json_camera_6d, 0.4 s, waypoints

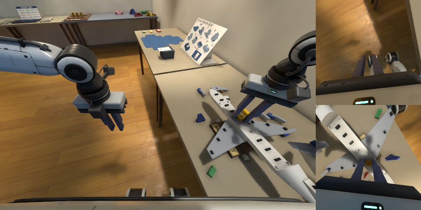R 333 47 421, 0 66 76, -85 -40 35, 31. L -161 86 413, 0 66 75, 100 1 -1, 25. Base. Head 0 49. Camera 476, 0 -66 -75
{"right": {"position": [0.333, 0.047, 0.421], "rotation": [-0.534, 0.638, -0.555, -0.846, -0.404, 0.349], "gripper": 0.031}, "left": {"position": [-0.161, 0.086, 0.413], "rotation": [0.016, -0.751, 0.660, 1.000, 0.009, -0.013], "gripper": 0.025}, "base": [0.000, 0.000, 0.000], "head": [-0.001, 0.851]}

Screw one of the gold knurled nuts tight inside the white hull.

{"right": {"position": [0.332, 0.047, 0.420], "rotation": [0.173, 0.743, -0.646, -0.985, 0.129, -0.116], "gripper": 0.012}, "left": {"position": [-0.161, 0.086, 0.413], "rotation": [0.016, -0.752, 0.660, 1.000, 0.009, -0.014], "gripper": 0.025}, "base": [0.000, 0.000, 0.000], "head": [-0.002, 0.851]}
